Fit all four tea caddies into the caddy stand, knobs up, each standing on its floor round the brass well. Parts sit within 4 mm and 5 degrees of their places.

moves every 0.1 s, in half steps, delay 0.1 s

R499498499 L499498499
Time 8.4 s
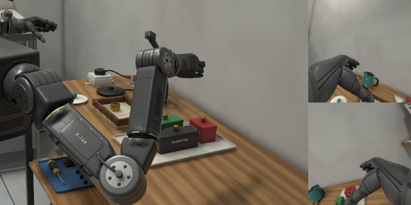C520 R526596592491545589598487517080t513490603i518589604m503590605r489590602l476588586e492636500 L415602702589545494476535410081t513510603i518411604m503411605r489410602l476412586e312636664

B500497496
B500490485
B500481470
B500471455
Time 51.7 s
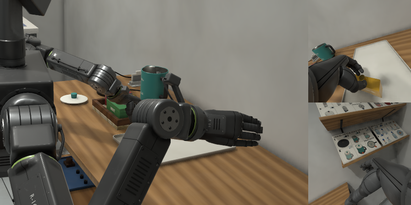C520 R545596488534545583594487469080t513490603i518589604m503590605r489590602l476588586e472636422 L498662644528595484440504420019t513476604i520444605m505444605r492466555l482467550e402609662

Ll500500501
Lt500504501l500500501
hold
Ll500500499
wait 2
L498500501
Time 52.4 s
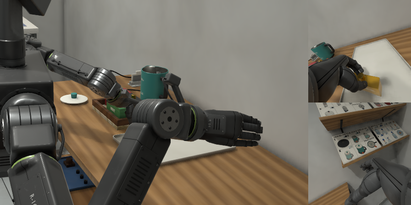C520 R545596488534545583594487469080t513490603i518589604m503590605r489590602l476588586e472636422 L498663644528595484440504420023t513478605i520443606m505443606r492466556l482467550e402609662

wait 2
Lt500493500i499503500m498503500
Lt500491499i499506498m499506497
Lt501491499i499506499m499506498
Lt501490498i499506498m500506497
Lt501489497i499506498m500506497
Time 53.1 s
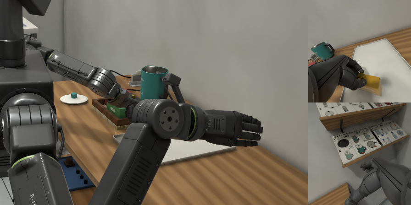C520 R545596488534545583594487469080t513490603i518589604m503590605r489590602l476588586e472636422 L498664644528595484440504420012t513472604i519447605m504447604r492466556l482467550e402609662

Lt501488497m499506497
hold
Lt500488496m500506497
Lt499487496
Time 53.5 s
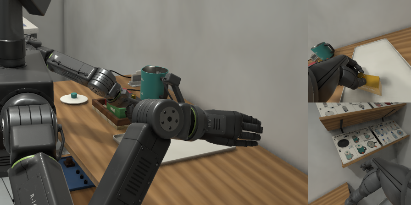C520 R545596488534545583594487469080t513490603i518589604m503590605r489590602l476588586e472636422 L498664644528595484440504420010t513471605i518447605m502449603r492466556l482467550e402609662

hold
hold
L498484501
L498468501
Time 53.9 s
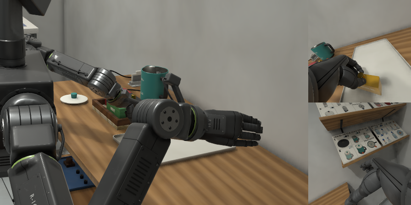C520 R545596488534545583594487469080t513490603i518589604m503590605r489590602l476588586e472636422 L498663644528595484440504420010t512471605i518447605m502448603r492466556l482467550e402609662

L498446501
L499430498
L499432498
L499446498
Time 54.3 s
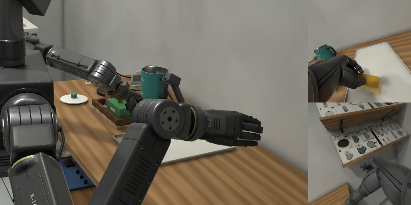C520 R545596488534545583594487469080t513490603i518589604m503590605r489590602l476588586e472636422 L498653645529595484440505420010t512471605i518447605m502448603r492466556l482467550e401606662

L497470499
hold
hold
hold
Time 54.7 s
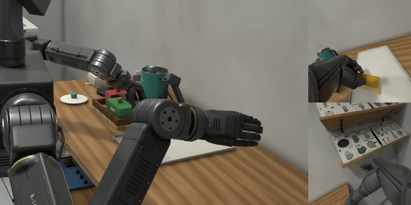C520 R545596488534545583594487469080t513490603i518589604m503590605r489590602l476588586e472636422 L498648644528595484440504420010t512471605i518447605m502448603r492466556l482467550e400605662

L498480501
L497460503498498501500
L487438521498494501500
L476432544498492501500
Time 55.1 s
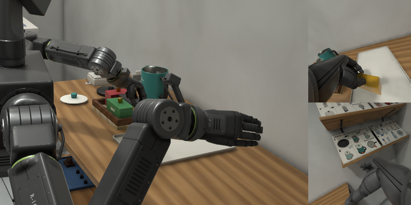C520 R545596488534545583594487469080t513490603i518589604m503590605r489590602l476588586e472636422 L497644645528595484441504419010t512471605i518447605m502448603r492466556l482467550e400604662

L463450573500490500500
L451476596500490500500
L446494609500490500500e431472478
L443498613500488500500
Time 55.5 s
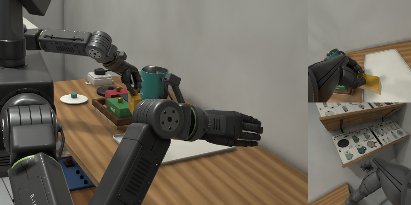C520 R545596488534545583594487469080t513490603i518589604m503590605r489590602l476588586e472636422 L491637659529595485446503416010t512471605i518447605m502448603r492466556l482467550e388598659

L443498613500488500500
L443498613499488503500
L443498613499488503500
L445498612501488502500
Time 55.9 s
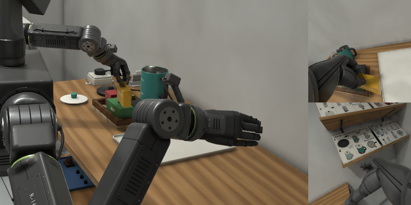C520 R545596488534545583594487469080t513490603i518589604m503590605r489590602l476588586e472636422 L480637680529595486452502412010t512471605i518447605m502448603r492466556l482467550e380595655

L444498610501488502500
L442498611501488502500
L442498611501488502500
L444500610501486502500
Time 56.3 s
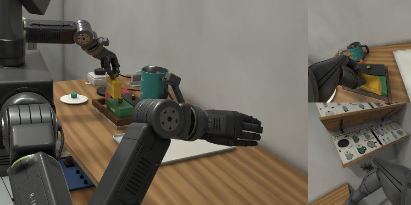C520 R545596488534545583594487469080t513490603i518589604m503590605r489590602l476588586e472636422 L470637701529595487458500409010t512471605i518447605m502448603r492466556l482467550e379594654

L447508607501488502500
L454522595501488502500
L473544562
L491562528
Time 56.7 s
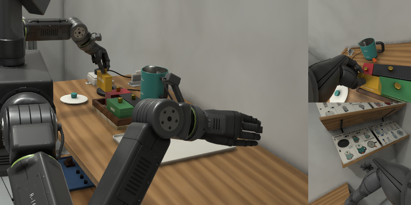C520 R545596488534545583594487469080t513490603i518589604m503590605r489590602l476588586e472636422 L461639720529595489465500406010t512471605i518447605m502448603r492466556l482467550e382595656

L503566503
L505556496
L504534494
hold
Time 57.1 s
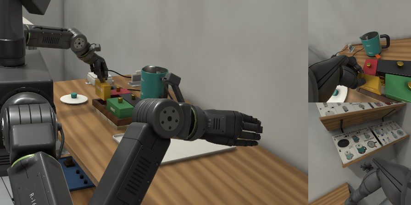C520 R545596488534545583594487469080t513490603i518589604m503590605r489590602l476588586e472636422 L461651722529595489466500406010t512471605i518447605m502448603r492466556l482467550e384596657

hold
hold
hold
hold
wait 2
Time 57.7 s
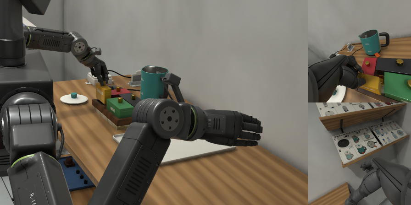C520 R545596488534545583594487469080t513490603i518589604m503590605r489590602l476588586e472636422 L462652722529595490466500406010t512471605i518447605m502448603r492466556l482467550e384596657

hold
L502498495
L506500493
L508506494
L507510495
L505514496
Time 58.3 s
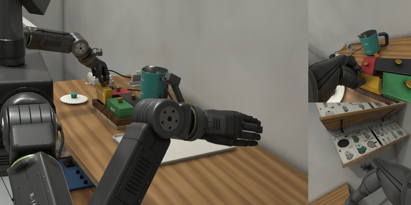C520 R545596488534545583594487469080t513490603i518589604m503590605r489590602l476588586e472636422 L463653721529595490466500406010t512471605i518447605m502448603r492466556l482467550e385597657

L503516497501498497500
L501520497
L499522498500500500500
L497520499
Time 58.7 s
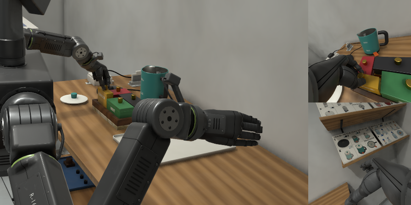C520 R545596488534545583594487469080t513490603i518589604m503590605r489590602l476588586e472636422 L464657721530595490466501406010t512471605i518447605m502448603r492466556l482467550e385597658

L497518499
L497512499
L497508499
L497504497
